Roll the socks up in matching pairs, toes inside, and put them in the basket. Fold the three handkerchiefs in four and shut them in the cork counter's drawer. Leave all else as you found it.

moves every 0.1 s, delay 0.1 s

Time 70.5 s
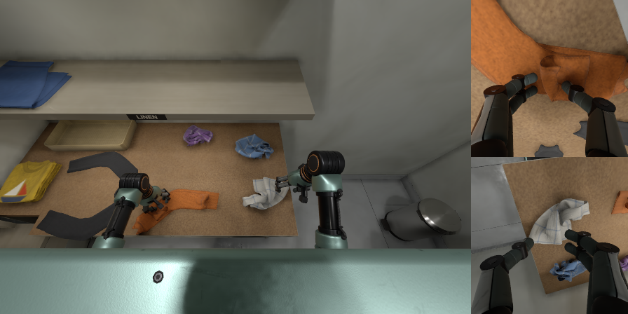C558 R549664318483598509402482510049t500466646i512532646m488532646e560632238 L413701315500600500434500425038t500528645i512473646m488473647e413628236 E500558

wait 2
Lt500495500i500504500m500505500
L500499499
Lt500495500i500504500m500505500
Lt500495500i500504500m500506500
Lt500495500i500504500m500505500
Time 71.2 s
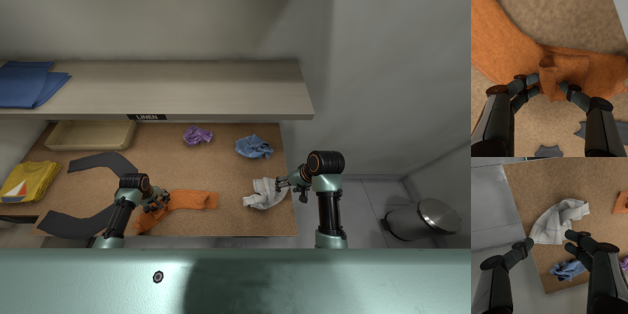C558 R549664318483598509402482510049t500466646i512532646m488532646e560632238 L413701315500600500434500425029t500524645i512477646m488478647e413628236 E500558

Lt500495500i500504500m500506500
Lt500495500i500504500m500506500
Lt500495500i500504500m500506500
Lt500494500i500504500m500506500
Lt500494500i500505500m500506500
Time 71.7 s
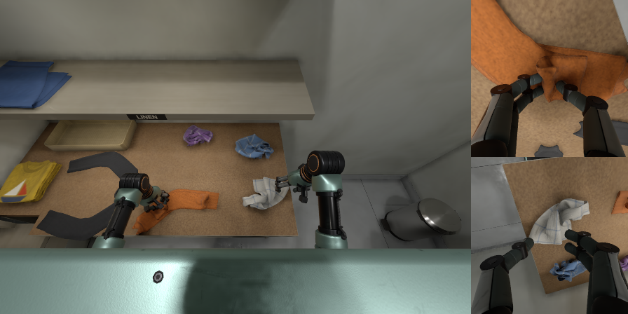C558 R549664318483598509402482510049t500466646i512532646m488532646e560632238 L413701315500600500434500425018t500518646i512482646m488485647e413628236 E500558

Lt500494499i500505500m500506499
Lt500494499i500505500m500506499
Lt500494499i500505500m500506499
Lt500495500i500505500m500505500
Lt500495500i500505500m500505500
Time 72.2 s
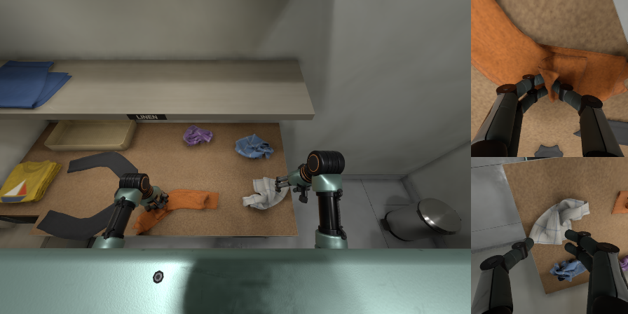C558 R549664318483598509402482510049t500466646i512532646m488532646e560632238 L413701315500600500434500425004t500511646i512488647m488492647e413628236 E500558

Lt500499500i500506500m500506500
Lt500499499i500506500m500507499
Li500507499
Li500508499
Lt500490496i500507497m500509496
Lt500481491i500513493m500516492
Lt500472485i500519489m500522488
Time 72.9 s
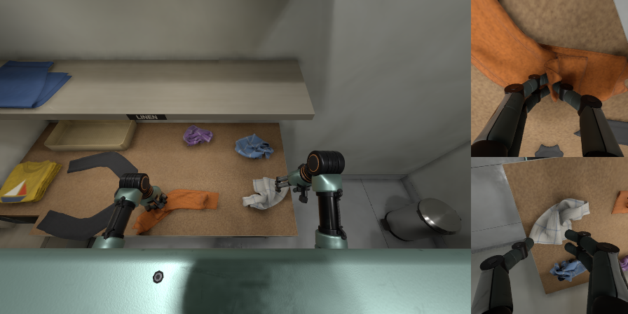C558 R549664318483598509402482510049t500466646i512532646m488532646e560632238 L413701315500600500434500425000t500513646i512495648m488496648e413628236 E500558

Lt500472484i500520488m500523487
Lt500473485i500519489
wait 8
L500499499
hold
hold
hold
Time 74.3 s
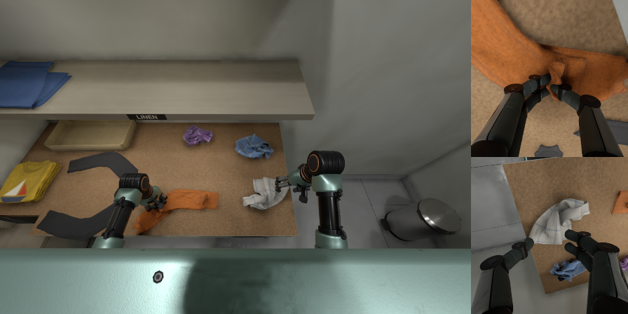C558 R549664318483598509402482510049t500466646i512532646m488532646e560632238 L413701315500600500434500425000t500510646i512496646m488496648e413628236 E500558

L499496498
L498493497
L497491496
L497491495
L496494493
L494497491
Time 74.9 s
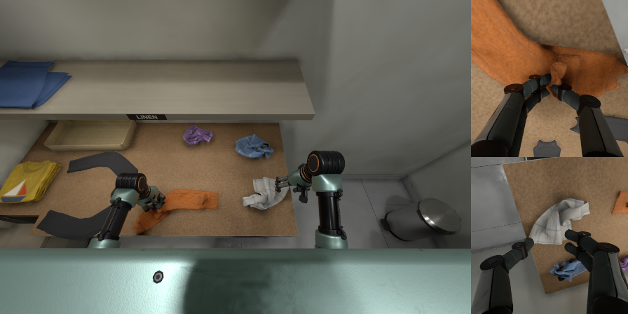C558 R549664318483598509402482510049t500466646i512532646m488532646e560632238 L412698313500600500434500425000t500510646i512496646m488496648e411627235 E500558

L492499491
L493499491
L493499490
L493499491
L492499491
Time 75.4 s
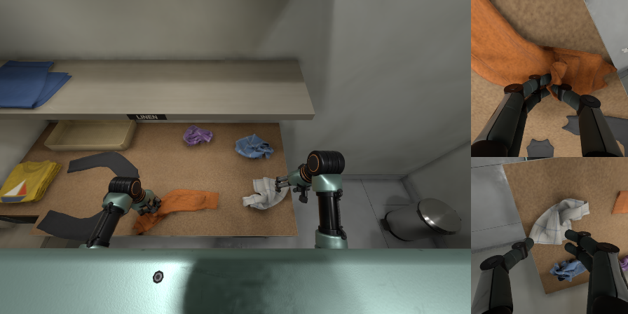C558 R549664318483598509402482510049t500466646i512532646m488532646e560632238 L408697309500600500434500425000t500510646i512496646m488496648e406624231 E500558

L493499490
L493499490
L493500490
L493499491
L493499492
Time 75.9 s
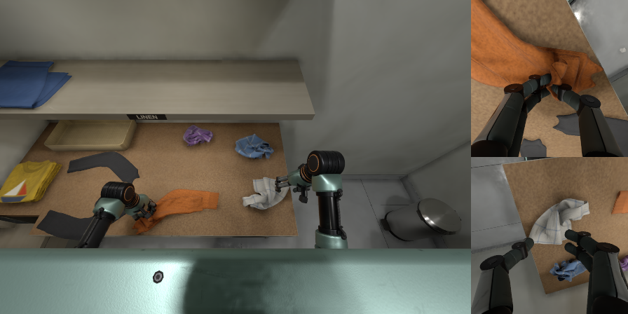C558 R549664318483598509402482510049t500466646i512532646m488532646e560632238 L404698304500600500434500425000t500510646i512496646m488496648e399620226 E500558

L496499494
hold
hold
hold
L501501500
L501502501
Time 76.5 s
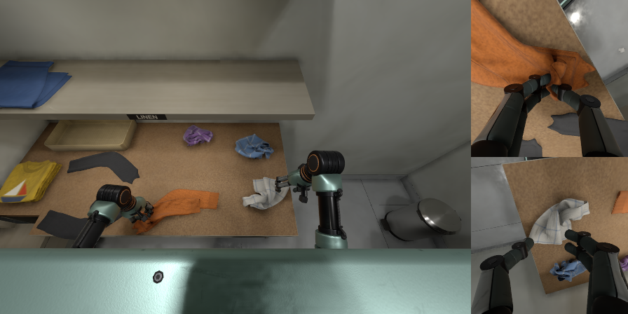C558 R549664318483598509402482510049t500466646i512532646m488532646e560632238 L402697302500600500434500425000t500510646i512496646m488496648e398619225 E500558

L502503501
L502503501
L502503501
L502502501
Li500518490
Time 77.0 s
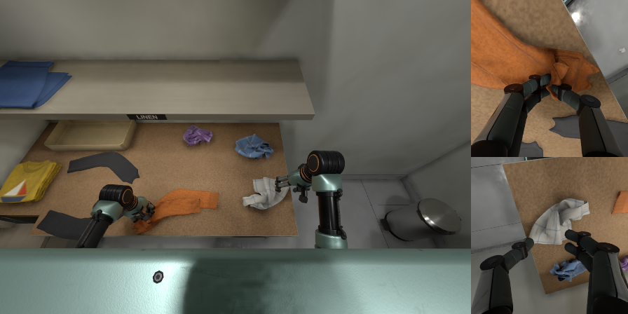C558 R549664318483598509402482510049t500466646i512532646m488532646e560632238 L403699303500600500434500425000t500510646i512497646m488496648e400620226 E500558

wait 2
Lt500474485m500522488
Lt500482490i500511494m500514492
Lt500499497i500494499m500496497
Lt500513500i500482501m500483499
Lt500516500i500480500m500480499
Lt500516501i500482500m500481500
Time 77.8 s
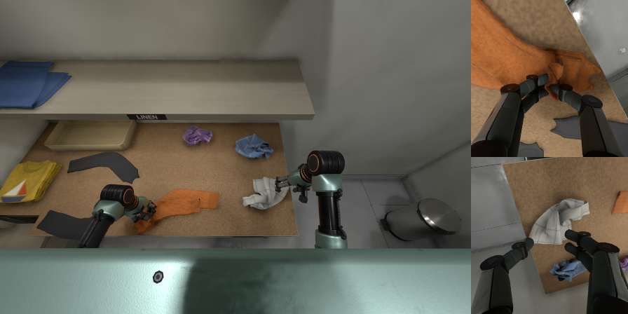C558 R549664318483598509402482510049t500466646i512532646m488532646e560632238 L403700304500600500434500425011t500516645i512487646m488488646e401621227 E500558

Lt500507500i500492500m500491500
Lt500501500
Lt500500501i500499500
Lt500497500i500502500m500502500
Lt500493498i500505499m500505499
Lt500492498i500507499m500506499
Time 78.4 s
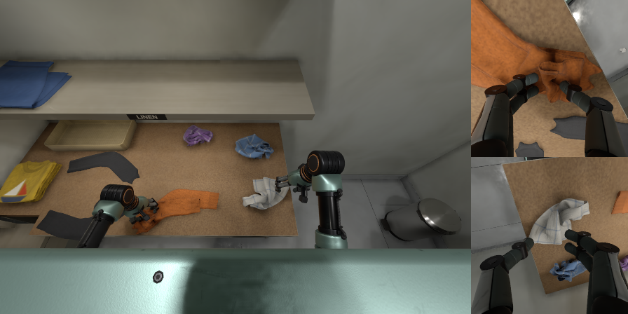C558 R549664318483598509402482510049t500466646i512532646m488532646e560632238 L403700304500600500434500425029t500523645i512477646m488477646e401621227 E500558

Lt500495498i500504499
Lt500499500i500502500m500502500
L500498499t500501501
L500494499t500502501i500500501m500499501
L501490499i500499501
L501488499t500506501i500496501m500495501
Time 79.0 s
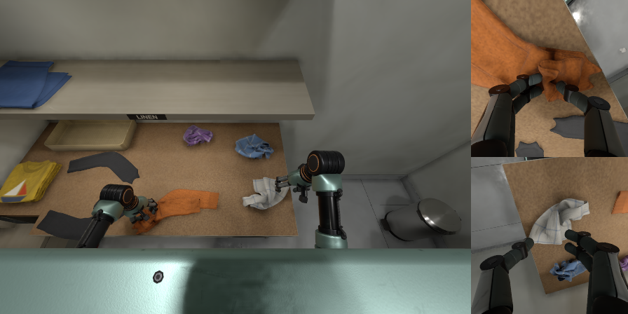C558 R549664318483598509402482510049t500466646i512532646m488532646e560632238 L403699304500600500434500425022t500519644i512481646m488481646e400621226 E500558

L500488499
L500488499
L501488499i500498500
L501488499
L500488499
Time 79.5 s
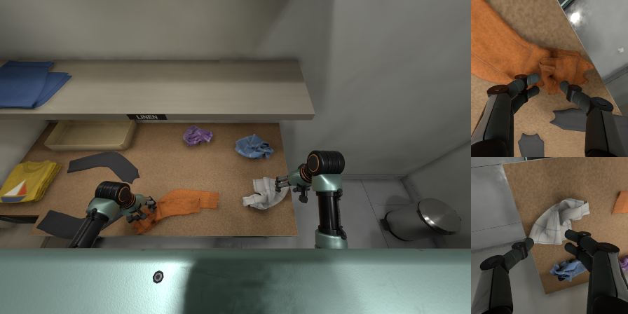C558 R549664318483598509402482510049t500466646i512532646m488532646e560632238 L403693303500600500434500425031t500525645i512477647m488476646e397618226 E500558

L501492499
hold
hold
L500499499
L501499499500501500500t500498500i500502500m500502500
L512500503500506500500t500497499i500503499
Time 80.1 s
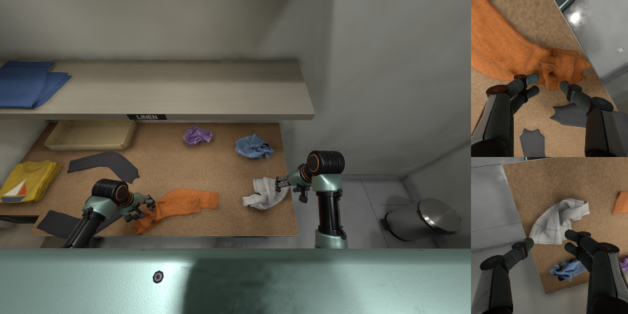C558 R549664318483598509402482510049t500466646i512532646m488532646e560632238 L403690304500600500434500425032t500525645i512476647m488476646e395617226 E500558

L525501507500513500500t500498500i500502500
L533502509500517500500t500497499i500502499m500502499
L533502508500518501500t500500501i500500501m500501500
L533503508500518500500
L533503508500518500500m500500501
